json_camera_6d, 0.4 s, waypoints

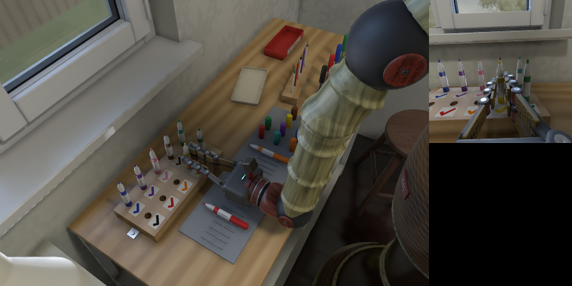R -57 36 860, -83 -39 40, 56 -65 51, 14. Camera 755, -6 -65 -76
{"arm": {"position": [-0.057, 0.036, 0.860], "rotation": [-0.065, -0.651, -0.756, 0.556, -0.653, 0.515], "gripper": 0.014}}

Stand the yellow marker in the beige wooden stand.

{"arm": {"position": [-0.057, 0.037, 0.860], "rotation": [-0.071, -0.647, -0.759, 0.554, -0.658, 0.509], "gripper": 0.024}}
